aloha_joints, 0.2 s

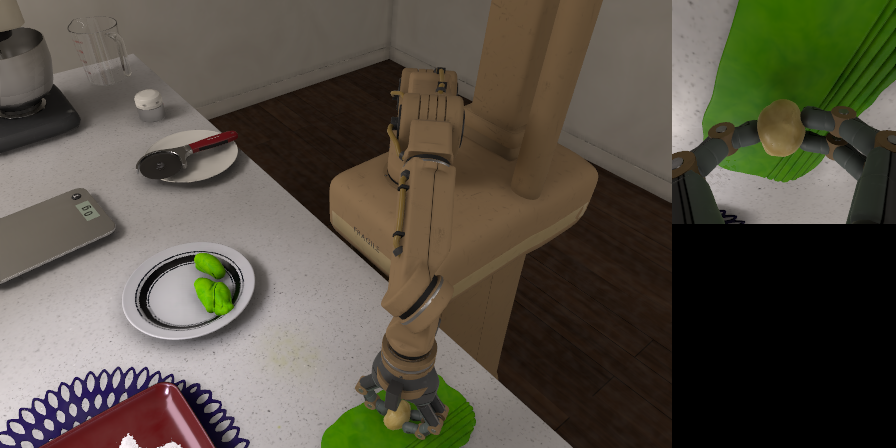R joints -45 63 56 -19 70 -91, 362 299 26, 2 2 -100, -44 90 1, 22, tips 0 -20 108, 10 17 109, -10 15 109. Torso joints 523. Camera 633 530 654, -45 -60 -66, -80 60 0
[-0.777, 1.105, 0.970, -0.338, 1.219, -1.582, 0.21, 0.000, -0.020, 0.108, 0.010, 0.017, 0.109, -0.010, 0.015, 0.109, 0.523]

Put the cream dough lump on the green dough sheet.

[-0.780, 1.149, 0.960, -0.316, 1.171, -1.567, 0.18, 0.000, -0.018, 0.108, 0.010, 0.015, 0.109, -0.010, 0.015, 0.109, 0.523]
